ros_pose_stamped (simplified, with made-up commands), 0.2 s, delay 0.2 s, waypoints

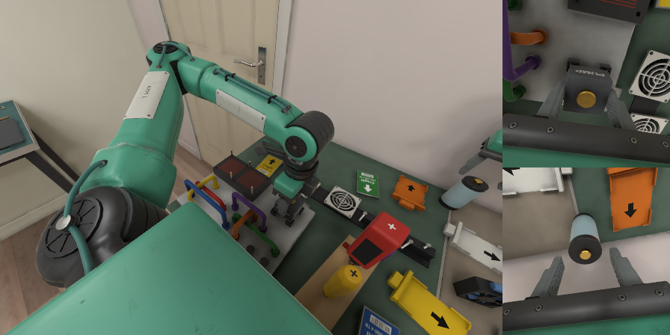R 744 -167 121, 20 0 -98, -1 100 0, 65. L 379 166 71, 0 0 -100, 100 2 0, 55. Base. Camera 115 55 474, 51 48 -71, 68 -73 0
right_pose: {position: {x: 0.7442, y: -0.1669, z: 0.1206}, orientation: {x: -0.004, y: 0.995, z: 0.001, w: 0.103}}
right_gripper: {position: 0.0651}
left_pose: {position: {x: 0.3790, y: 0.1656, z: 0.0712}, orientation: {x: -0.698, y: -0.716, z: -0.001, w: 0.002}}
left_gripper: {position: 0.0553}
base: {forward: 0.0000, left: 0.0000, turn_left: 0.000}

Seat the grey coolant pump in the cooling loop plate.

right_pose: {position: {x: 0.7440, y: -0.1668, z: 0.1216}, orientation: {x: -0.011, y: 0.995, z: 0.002, w: 0.100}}
left_pose: {position: {x: 0.3786, y: 0.1656, z: 0.0615}, orientation: {x: -0.695, y: -0.719, z: 0.001, w: 0.004}}
left_gripper: {position: 0.0359}
base: {forward: 0.0003, left: -0.0004, turn_left: 0.000}
